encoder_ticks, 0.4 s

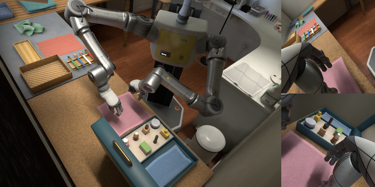R joints 99 79 -116 126 96 -21 2, 549 -234 103, -8 4 -100, 54 84 -1, 50, tips 13 18 135, 25 84 136, 7 83 136, -11 43 71. L joints 66 19 -56 114 90 -79 -26, 418 -146 116, 0 0 -100, 59 81 0, 49, tips 13 -18 134, 26 -84 135, 7 -84 135, -11 -44 71. Torso joints 641. Base. Camera 1165 -20 1016, -64 -9 -76, -26 96 11
3177,2946,730,3485,3139,1804,2069,50,13,18,135,25,84,136,7,83,136,-11,43,71,2800,2259,1414,3344,3077,1154,1756,49,13,-18,134,26,-84,135,7,-84,135,-11,-44,71,641,0,0,2048

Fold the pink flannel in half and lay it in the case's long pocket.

3080,2995,835,3506,2942,1753,2221,50,14,18,135,25,83,136,7,83,136,-11,43,71,2799,2259,1412,3343,3076,1154,1755,50,13,-18,134,25,-83,135,7,-83,135,-11,-44,71,643,0,0,2048
